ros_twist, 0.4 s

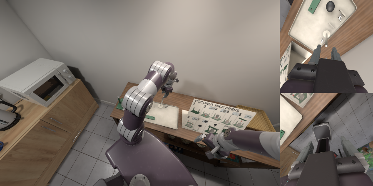R 321 -139 264, 0 0 -100, 0 -100 0, 94. L 491 270 218, 0 0 -100, 47 88 0, 38. Base. Head 47 52. Camera -6 55 876, 42 45 -79, 73 -68 0

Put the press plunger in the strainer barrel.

right_twist: {linear: {x: 0.000, y: 0.000, z: 0.000}, angular: {x: 0.00, y: 0.00, z: 0.00}}
right_gripper: {position: 0.094}
left_twist: {linear: {x: -0.005, y: 0.001, z: -0.115}, angular: {x: 0.00, y: 0.00, z: 0.00}}
left_gripper: {position: 0.031}
cmd_vel: {linear: {x: 0.000, y: 0.000}, angular: {z: 0.000}}
head: {pan: 0.00, tilt: 0.00}
